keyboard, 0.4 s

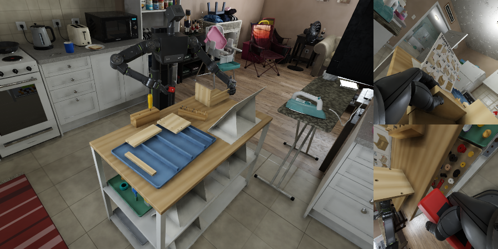R -58 776 1631, 82 -8 57, 31 90 -32, 7, tips 18 25 101, 14 49 100, 4 38 96, -12 42 98, -26 53 92. L 395 757 1609, -76 -1 -65, -65 0 76, 8, tips 12 -28 104, 20 -49 106, 5 -49 105, -9 -35 47, -18 -35 43. Base. Camera 1646, 4 57 82, 100 -7 0

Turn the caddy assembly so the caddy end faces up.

R> x7 L> d4 f15 w4 k3 j3 x8
